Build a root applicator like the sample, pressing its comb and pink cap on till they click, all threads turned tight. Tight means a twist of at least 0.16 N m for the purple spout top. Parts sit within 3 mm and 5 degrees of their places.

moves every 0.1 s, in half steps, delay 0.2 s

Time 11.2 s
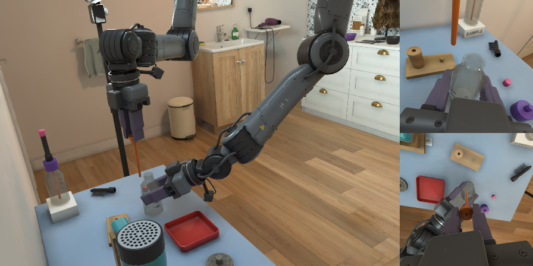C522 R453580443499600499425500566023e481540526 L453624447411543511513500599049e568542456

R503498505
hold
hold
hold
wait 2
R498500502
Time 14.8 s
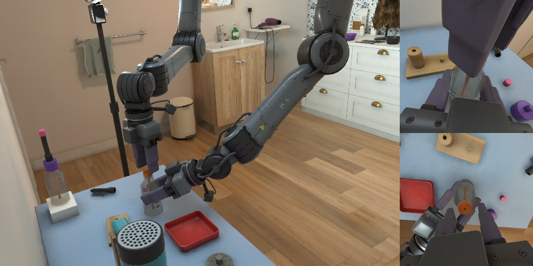C522 R456604449500600499427501569040e487544535 L453624447411543511513500599049e568542456

R522526602502438500500
R519554581502434500500
R513586552502434500500
R508602531500438500500
R504586517500454500500
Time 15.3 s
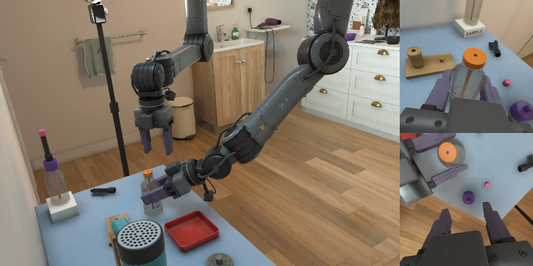C522 R462607472500600500403500525056e494548556 L453624447411543511513500599049e568542456

R501556508500472500500
R500526502500486500500
hold
R500500500
hold
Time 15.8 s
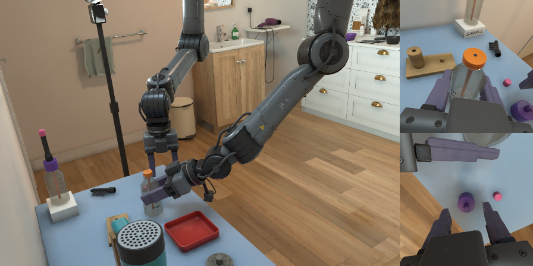C522 R463626476500600500401500487056e490548559 L453624447411543511513500599049e568542456

R500502500500500500496
R500508500
R500516500
R500528500500502498500
R498536500
R500538500
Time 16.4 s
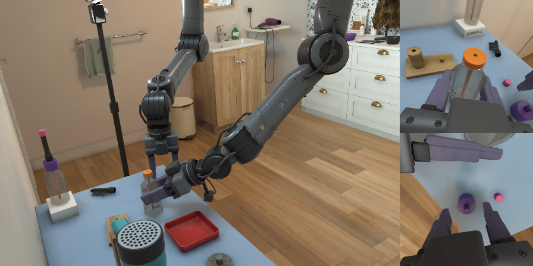C522 R463627476500600500401500487056e489548559 L453624447411543511513500599049e568542456

R500534502
R500524500
R500514500500500500460
R500506500500500500460
R500502500500500500463
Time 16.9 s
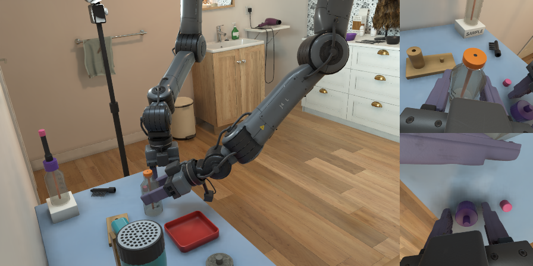C522 R463637477501600500401501488052e487547556 L453624447411543511513500599049e568542456

hold
R500500500
R500494500
R500484500500498500500
R499468494500488500500
R496452487500478500500
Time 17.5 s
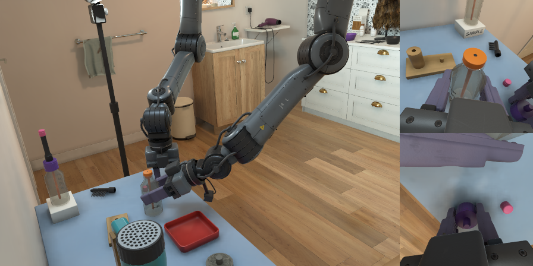C522 R463637476501600500401501488034e487547556 L453624447411543511513500599049e568542456

R493440475500462500500
R493436467500448500500
R490434460500440500500
R490432460500436500500
R492432460500434500500
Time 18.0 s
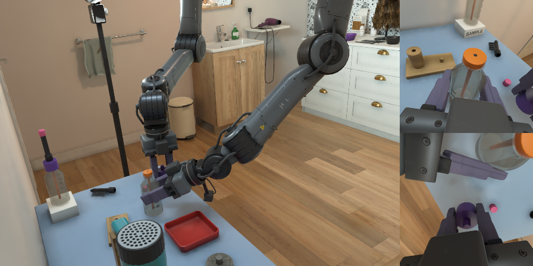C522 R461624472500600500408500461034e487547554 L453624447411543511513500599049e568542456

R492436460500434500500
R488444454500434500500
R487454448500436500500
R486470443500440500500
R486486441500444500500
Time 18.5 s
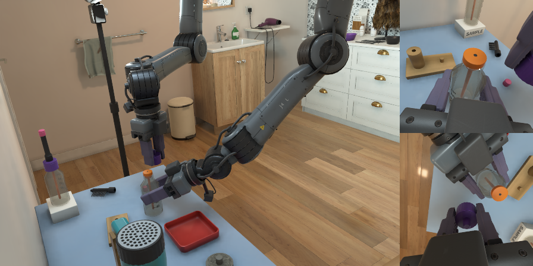C522 R459606460500600500449500414034e487545541 L453624447411543511513500599049e568542456

R488496454500458500500
R492498471500474500500
R498500488500488500500
hold
hold
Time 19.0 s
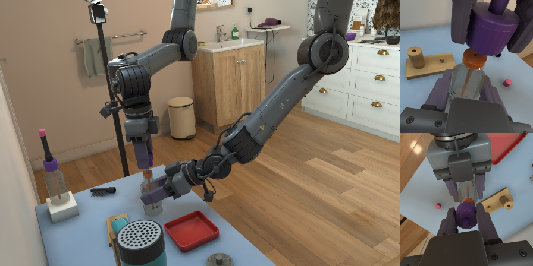C522 R455602447500600500491500400034e479540527 L453624447411543511513500599049e568542456

hold
R500502500
R500506500
R500510500
R502512500500500502500
R502514500
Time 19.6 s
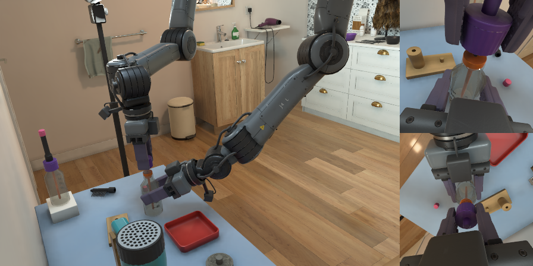C522 R455602447500600500493500400034e479540527 L453624447411543511513500599049e568542456

R502516500
R500514500
R500512500
R500508500
R500506500500496500500
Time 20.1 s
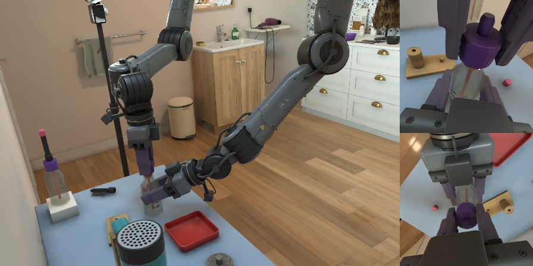C522 R456606447499600500493500400034e476540528 L453624447411543511513500599049e568542456

R500506500500478500500
R500504500500454500500
R500502500500432500500
R498502498500416500500
R500502500500410500500
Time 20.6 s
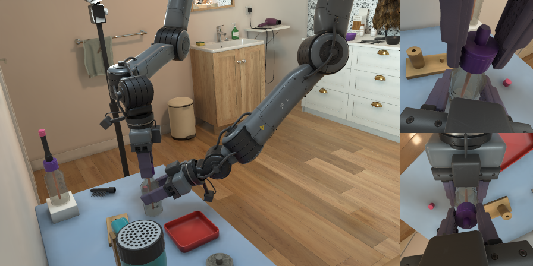C522 R456608447499600500510500401034e473539528 L453624447411543511513500599049e568542456

R500502500500410500500
R500502500502410500500
R498502500502412500500e467480487
R498502500500426500500
R500500500500444500500
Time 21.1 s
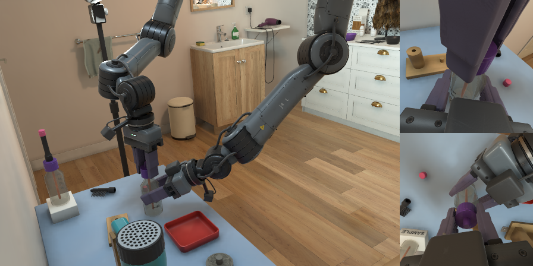C522 R456609447499600499575501434034e462533524 L453624447411543511513500599049e568542456

R500498498500468500500
L500500500
hold
hold
R500504500
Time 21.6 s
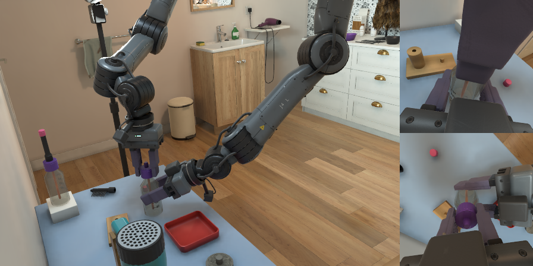C522 R456609447499600499598501481034e458530523 L452624447411543511513500599049e568542456

R500508500
R500508500
R500504500500508500500
R500504498500546500500
R500504500498586500500e533522513
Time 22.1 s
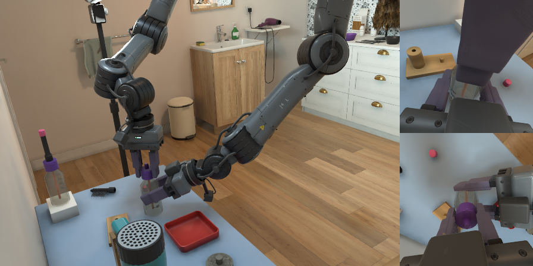C522 R456610447499600499598501480034e458530523 L452624447411543511513500599050e568542456

R500504500498604500500
R500504500498610500500
R500504500498610500500e546528519
R500504500498610500500
R502504500498610500500
